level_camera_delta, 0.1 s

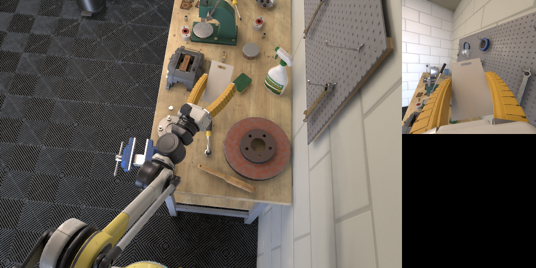R 72 894 564, 55 -4 84, 78 -32 -53, 78. Camera 2350, 1 92 40, 100 -1 0

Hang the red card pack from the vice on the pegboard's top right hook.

R531476502508519501497
